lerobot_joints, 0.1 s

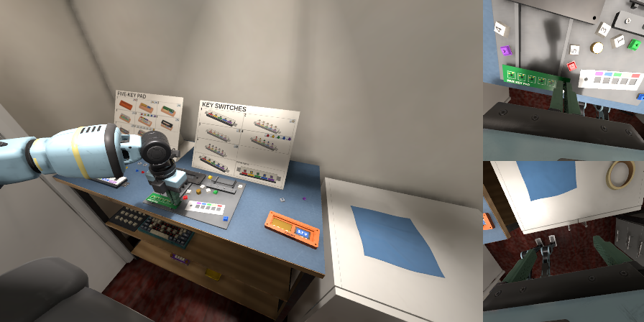R joints -4 114 41 115 -68 89 -141, 415 -378 200, 0 0 -100, 0 -100 0, 110. L joints 127 65 -109 110 91 -79 43, 465 356 40, 0 0 -100, 0 -100 0, 4. Torso joints 412. Base. Camera 194 28 473, 76 25 -60, 32 -95 0
{"right_j1.pos": -4.0, "right_j2.pos": 113.7, "right_j3.pos": 40.9, "right_j4.pos": 115.2, "right_j5.pos": -68.1, "right_j6.pos": 88.8, "right_j7.pos": -141.1, "right_grip.pos": 100, "left_j1.pos": 126.6, "left_j2.pos": 65.4, "left_j3.pos": -109.2, "left_j4.pos": 109.8, "left_j5.pos": 91.0, "left_j6.pos": -79.5, "left_j7.pos": 43.4, "left_grip.pos": 4, "t1.pos": 411.7, "forward.pos": 0.0, "left.pos": 0.0, "turn_left.pos": 0.0}

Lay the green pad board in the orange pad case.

{"right_j1.pos": -3.9, "right_j2.pos": 113.6, "right_j3.pos": 40.9, "right_j4.pos": 115.1, "right_j5.pos": -68.0, "right_j6.pos": 88.8, "right_j7.pos": -141.2, "right_grip.pos": 100, "left_j1.pos": 130.0, "left_j2.pos": 63.8, "left_j3.pos": -111.1, "left_j4.pos": 110.6, "left_j5.pos": 92.7, "left_j6.pos": -79.7, "left_j7.pos": 45.3, "left_grip.pos": 0, "t1.pos": 411.1, "forward.pos": -0.1, "left.pos": 0.1, "turn_left.pos": 0.0}
